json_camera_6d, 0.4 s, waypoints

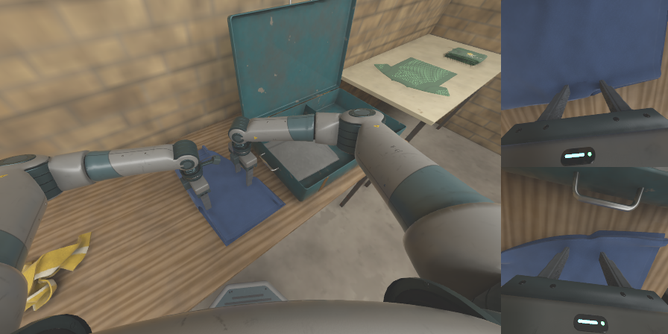R -31 40 824, 0 62 79, 57 64 -51, 75. L -188 125 755, 0 62 79, 57 65 -51, 75. Base. Head -5 52. Camera 711, 0 -61 -79
{"right": {"position": [-0.031, 0.040, 0.824], "rotation": [0.819, -0.454, 0.351, 0.574, 0.644, -0.506], "gripper": 0.075}, "left": {"position": [-0.188, 0.125, 0.755], "rotation": [0.821, -0.450, 0.351, 0.571, 0.646, -0.507], "gripper": 0.075}, "base": [0.000, 0.000, 0.000], "head": [-0.089, 0.908]}

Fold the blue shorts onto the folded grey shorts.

{"right": {"position": [-0.030, 0.054, 0.844], "rotation": [0.820, -0.453, 0.350, 0.573, 0.646, -0.505], "gripper": 0.075}, "left": {"position": [-0.188, 0.136, 0.770], "rotation": [0.821, -0.451, 0.350, 0.571, 0.647, -0.506], "gripper": 0.075}, "base": [0.000, 0.000, 0.000], "head": [-0.089, 0.907]}
